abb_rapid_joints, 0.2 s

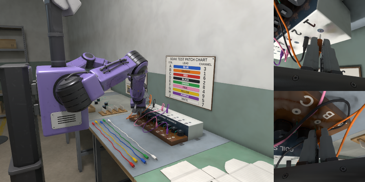R joints 113 -12 47 76 -57 -23 26, 542 185 70, 32 49 -81, -84 55 0, 10. L joints 118 44 40 78 -20 -47 -40, 655 259 129, 35 -46 -81, 80 60 0, 10. Torso joints 713. Base. Camera -32 -890 462, 45 87 -20, 89 -46 -1
T_ROB_R: MoveAbsJ [112.6,-12.0,46.6,75.7,-57.1,-22.9,25.6], vmax, fine, tool0;
T_ROB_R: g_MoveTo 10.1;
T_ROB_L: MoveAbsJ [118.2,44.0,39.9,77.6,-20.0,-47.3,-39.6], vmax, fine, tool0;
T_ROB_L: g_MoveTo 10.1;
Set_torso [713.2];
Set_base [0.0,0.0,0.0];

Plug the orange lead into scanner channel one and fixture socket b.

T_ROB_R: MoveAbsJ [112.2,-12.1,46.3,75.5,-57.2,-22.6,25.5], vmax, fine, tool0;
T_ROB_R: g_MoveTo 0.0;
T_ROB_L: MoveAbsJ [117.6,43.9,40.0,77.4,-20.0,-47.0,-40.1], vmax, fine, tool0;
T_ROB_L: g_MoveTo 0.2;
